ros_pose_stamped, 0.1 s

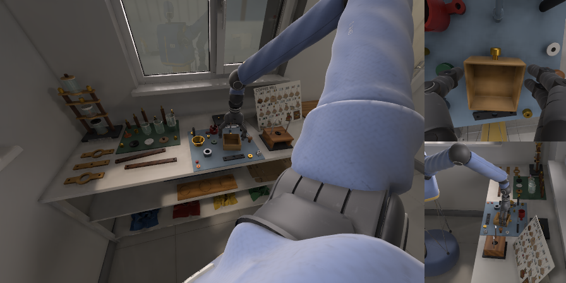R 572 -610 54, 0 1 -100, -68 -73 0, 118, tips 0 -71 177, 15 70 178, -15 70 178. Base. Camera 118 -63 628, 57 -48 -66, -65 -76 0
pose: {position: {x: 0.5719, y: -0.6103, z: 0.0543}, orientation: {x: -0.931, y: 0.364, z: 0.002, w: 0.003}}
gripper: {position: 0.1185}
thumb: {thumb_x: 0.0000, thumb_y: -0.0714, thumb_z: 0.1769}
index: {index_x: 0.0152, index_y: 0.0696, index_z: 0.1781}
middle: {middle_x: -0.0152, middle_y: 0.0696, middle_z: 0.1781}
base: {forward: 0.0000, left: 0.0000, turn_left: 0.000}

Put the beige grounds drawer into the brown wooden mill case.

pose: {position: {x: 0.5735, y: -0.6105, z: 0.0546}, orientation: {x: -0.931, y: 0.364, z: 0.002, w: 0.003}}
gripper: {position: 0.1091}
thumb: {thumb_x: 0.0000, thumb_y: -0.0668, thumb_z: 0.1768}
index: {index_x: 0.0152, index_y: 0.0646, index_z: 0.1781}
middle: {middle_x: -0.0152, middle_y: 0.0646, middle_z: 0.1781}
base: {forward: -0.0001, left: 0.0000, turn_left: 0.000}
